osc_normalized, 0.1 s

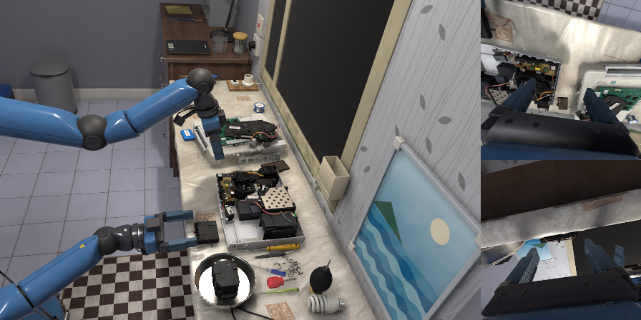R 663 55 758, 100 0 9, 0 100 0, 88. L 764 289 864, 26 0 -97, 0 100 0, 94. Camera 581 -631 1550, 22 76 -62, 98 -20 10

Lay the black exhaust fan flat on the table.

[-0.076, 0.001, 0.077, 0.000, 0.000, 0.000, -0.88, 0.000, 0.000, 0.000, 0.000, 0.000, 0.000, -0.99]
